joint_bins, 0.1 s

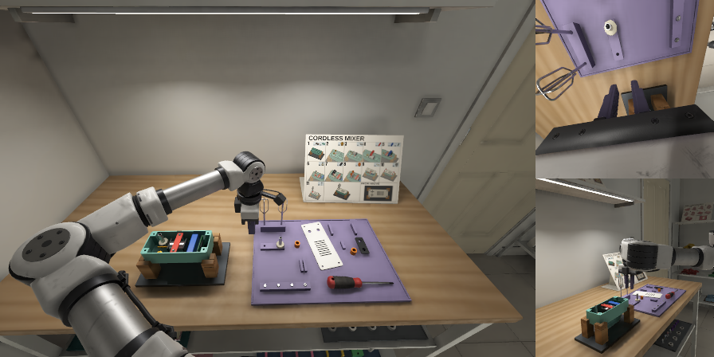R joints -48 95 86 115 84 92 35, 676 -74 135, 0 1 -100, -98 22 0, 23. Torso joints 682. Base. Camera 254 -21 638, 78 -19 -60, -24 -97 0

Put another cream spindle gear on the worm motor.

139 127 132 126 131 125 119 53 128 128 128 128
